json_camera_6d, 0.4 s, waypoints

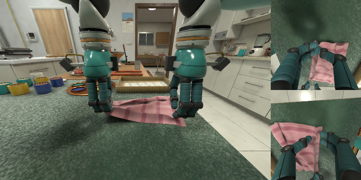R 113 49 245, 1 92 39, 0 39 -92, 21, tips 0 -20 145, 12 18 147, -12 19 148. L -81 48 252, 1 93 38, 0 -38 93, 0, tips 0 5 141, 12 -3 143, -12 -2 144. Base. Head 0 22. Camera 181, 0 -93 -38
{"right": {"position": [0.113, 0.049, 0.245], "rotation": [1.000, -0.007, 0.002, 0.004, 0.388, -0.922], "gripper": 0.021, "thumb": [0.000, -0.020, 0.145], "index": [0.012, 0.018, 0.147], "middle": [-0.012, 0.019, 0.148]}, "left": {"position": [-0.081, 0.048, 0.252], "rotation": [-1.000, 0.009, 0.003, 0.000, -0.375, 0.927], "gripper": 0.000, "thumb": [0.000, 0.005, 0.141], "index": [0.012, -0.003, 0.143], "middle": [-0.012, -0.002, 0.144]}, "base": [0.000, 0.000, 0.000], "head": [-0.002, 0.385]}

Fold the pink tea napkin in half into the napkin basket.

{"right": {"position": [0.114, 0.051, 0.248], "rotation": [1.000, -0.007, 0.002, 0.005, 0.387, -0.922], "gripper": 0.041, "thumb": [0.000, -0.030, 0.145], "index": [0.012, 0.027, 0.147], "middle": [-0.012, 0.028, 0.147]}, "left": {"position": [-0.080, 0.056, 0.255], "rotation": [-1.000, 0.009, 0.004, 0.000, -0.375, 0.927], "gripper": 0.000, "thumb": [0.000, -0.016, 0.127], "index": [0.012, 0.013, 0.134], "middle": [-0.012, 0.018, 0.133]}, "base": [0.000, 0.000, 0.000], "head": [0.000, 0.383]}
